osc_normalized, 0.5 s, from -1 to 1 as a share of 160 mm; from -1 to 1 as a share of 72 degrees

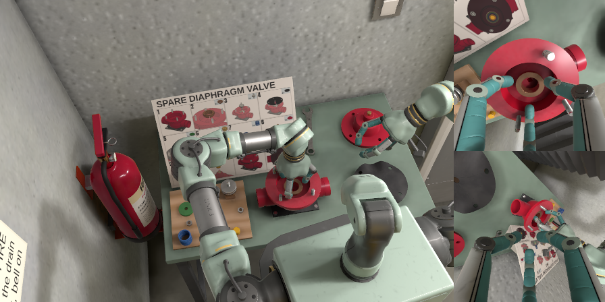R 403 -242 218, 11 70 -71, 11 70 71, 29, tips 0 -23 146, 20 11 146, -19 11 146. L 432 -44 104, 0 0 -100, -8 -100 0, 60, tips 0 36 147, 34 -19 147, -35 -20 147. Camera -220 238 1307, 57 -9 -82, -29 -95 -10

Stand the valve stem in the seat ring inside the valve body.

[0.000, 0.001, 0.000, 0.000, 0.000, 0.000, 0.59, 0.000, 0.000, 0.000, 0.000, 0.000, 0.000, 0.000, 0.000, 0.000, 0.101, 0.253, 0.231, 0.002, 0.003, 0.393, 0.19, 0.000, 0.000, 0.000, -0.023, 0.014, -0.004, 0.037, 0.022, -0.007]
